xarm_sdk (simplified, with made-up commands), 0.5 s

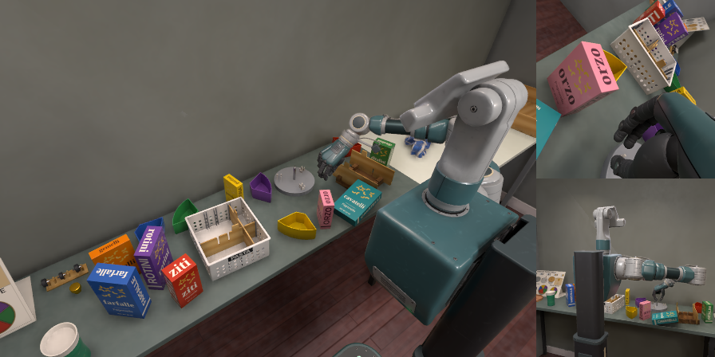R 538 -213 129, 19 7 -98, -7 100 5, 14, tips 15 32 124, 24 61 125, 6 61 125, -10 40 66, -21 39 59. Base. Camera -117 509 921, 63 -43 -65, -57 -82 -1
arm.set_servo_cartesian([538.2, -213.4, 129.1, 176.8, 11.4, -176.7])
arm.set_gripper_position(125)
arm.move_thumb(14.6, 32.2, 124.2)
arm.move_index(23.6, 61.1, 125.4)
arm.move_middle(6.4, 61.4, 125.5)
arm.move_ring(-9.7, 40.0, 65.8)
arm.move_little(-21.3, 39.0, 59.5)
base.move(0.0, 0.0, 0.0)

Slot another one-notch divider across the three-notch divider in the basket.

arm.set_servo_cartesian([531.7, -328.0, 128.7, 177.5, 13.3, -174.1])
arm.set_gripper_position(121)
arm.move_thumb(14.8, 32.5, 124.9)
arm.move_index(23.6, 61.2, 125.4)
arm.move_middle(6.3, 61.4, 125.5)
arm.move_ring(-9.7, 40.0, 65.6)
arm.move_little(-20.9, 39.0, 59.3)
base.move(0.0, -0.1, 0.0)
